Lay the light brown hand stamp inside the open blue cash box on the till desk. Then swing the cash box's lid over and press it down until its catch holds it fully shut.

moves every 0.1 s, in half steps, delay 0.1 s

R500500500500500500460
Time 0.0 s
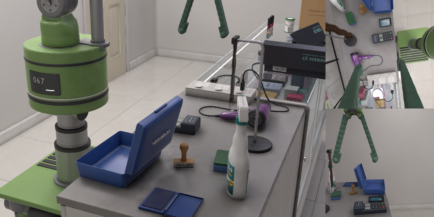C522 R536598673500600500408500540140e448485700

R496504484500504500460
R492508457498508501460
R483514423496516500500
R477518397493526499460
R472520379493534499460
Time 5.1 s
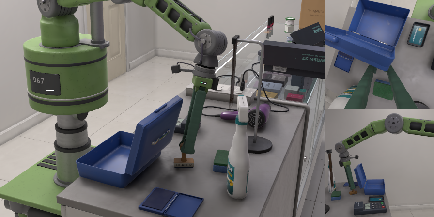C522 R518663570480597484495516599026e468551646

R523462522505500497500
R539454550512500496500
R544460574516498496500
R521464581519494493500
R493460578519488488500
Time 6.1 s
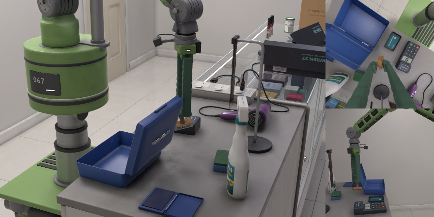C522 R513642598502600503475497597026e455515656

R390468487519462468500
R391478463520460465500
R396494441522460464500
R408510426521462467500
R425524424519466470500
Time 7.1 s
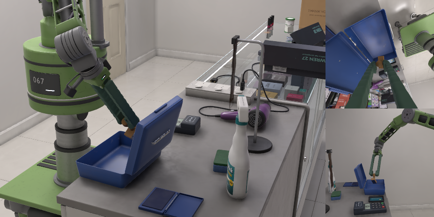C522 R472643577538582542426500567026e419530625

R499510498500500500500
hold
hold
hold
R498524501
R499550503
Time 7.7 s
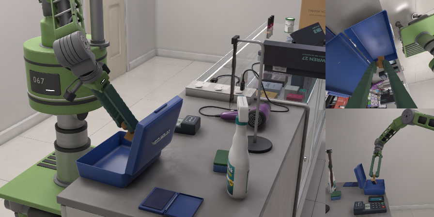C522 R472645576538582543426500567026e419532624

R497562499
R493556490
R482542482
R476528474
R474522471
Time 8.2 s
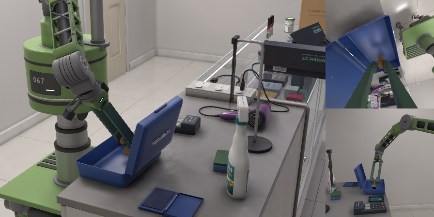C522 R470659575538582543426500567026e418542620

R475524472
R477528473
R480530474
R483532480
R486534485
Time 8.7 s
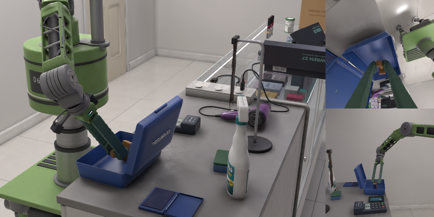C522 R464665567538582543426500567027e415554616

R489530488
R494522492
R497512495
hold
R500500500
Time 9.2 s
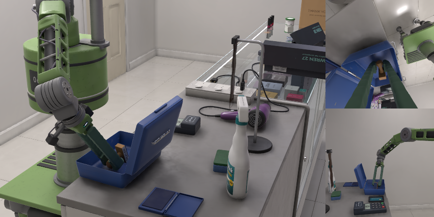C522 R461672564538582543426500567026e413563614

hold
R501500502500500500517
hold
hold
hold
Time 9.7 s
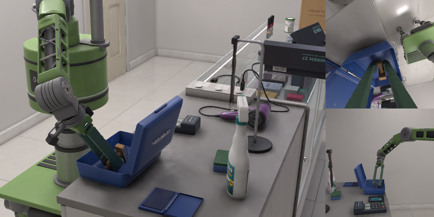C522 R461672565538582543426500567026e413562615

hold
hold
hold
hold
R502476495498498501500
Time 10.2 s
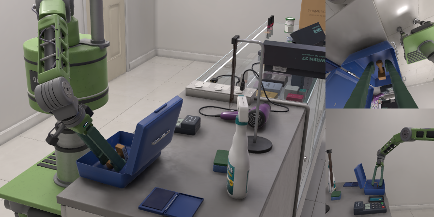C522 R461672565539582543426500567044e413562615

R504448491496498500500
R515420490489496501500
R529404490486494503500
R541392488484494504500
R546390490480492506500
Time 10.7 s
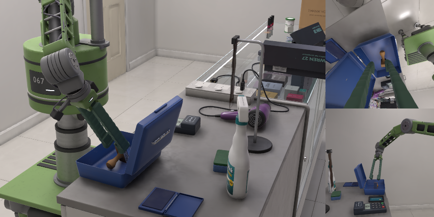C522 R464656562537585537424504565044e415547618

R546388490476490506500
R552388492471490504500
R558394491461490507500
R564402490454490508500
R576428486454492508500
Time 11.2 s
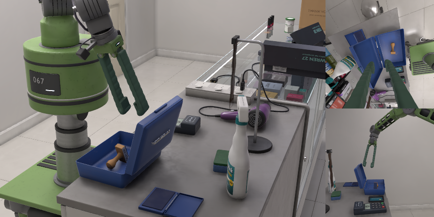C522 R480624559529595512418518554044e423518633

R578460481461494507500
R565492478473494505500
R545508484486496503500
R526512489
R512512494497500499500
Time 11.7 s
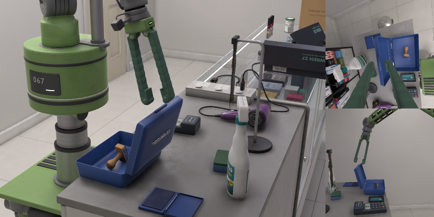C522 R497617555524596488414527543044e432508645

R505508497
hold
hold
hold
R503522496
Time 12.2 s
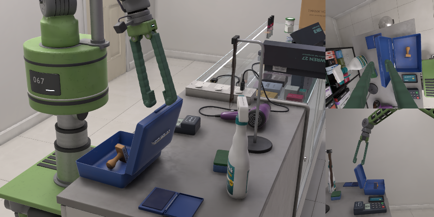C522 R498619554525596488414528543044e434509645

R504542495
R492544502
R471528513
R450506525
R438494532
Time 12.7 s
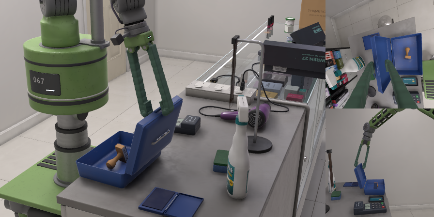C522 R494626555525596487414528543045e433510644

R431500535
R430502534500500500500
R431510535499500498500
R429514536497500495500
R432524535497500490500
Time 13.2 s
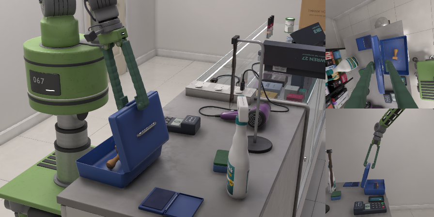C522 R476627565527595485415531543044e423497651

R438532532495500485500
R450532525493500481500
R463526519491500482500
R471526515491500482500
R477528512491498482500
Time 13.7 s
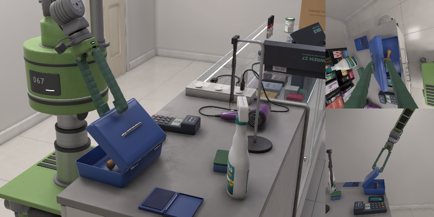C522 R463634572541589479421546541044e411492654

R477528512491498482500
R477530512490500480500
R477534512491500478500
R479538511489500479500
R479542508488500477500
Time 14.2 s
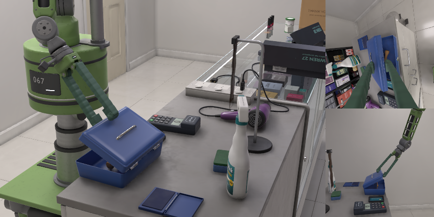C522 R456644575558576471432565535044e403495648

R480544510487500475500
R479544508488500477500
R479542508489500479500
R482534509493500486500
R482528509496500493500
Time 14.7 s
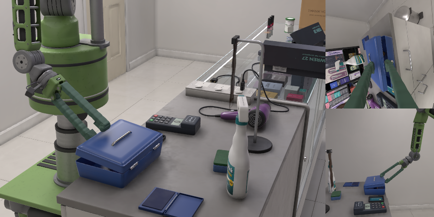C522 R450656578572559464447580527044e392511633

R487524509
R490524507
R493524504500500500500
R496520502
hold
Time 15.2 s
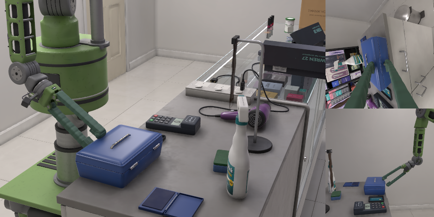C522 R447662579573557463449582526044e388519628

R500508500
hold
hold
R493494504501500502534
R484480508
R470462515501500502500
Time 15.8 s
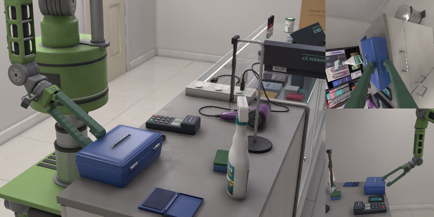C522 R447661580573557462450582526044e387520627

R458448524
R457438522
R463434519
R470442515
R479458511
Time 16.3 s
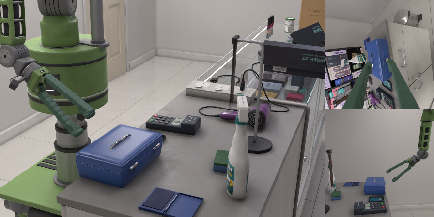C522 R437647585573557462449582526072e380506638

R488480504
R498494501
hold
hold
hold
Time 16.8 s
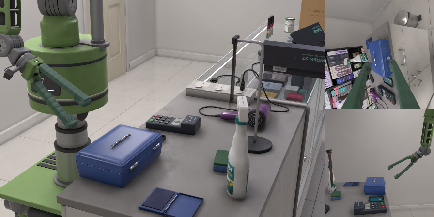C522 R434641586573557463449582526080e379501643

hold
hold
hold
hold
hold
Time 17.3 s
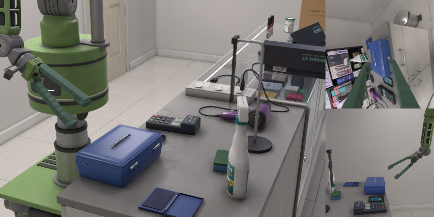C522 R434641586573557463449582526080e379501643

hold
hold
hold
hold
hold
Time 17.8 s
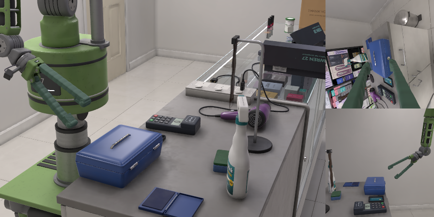C522 R434641586573557463449582526080e379501643

done
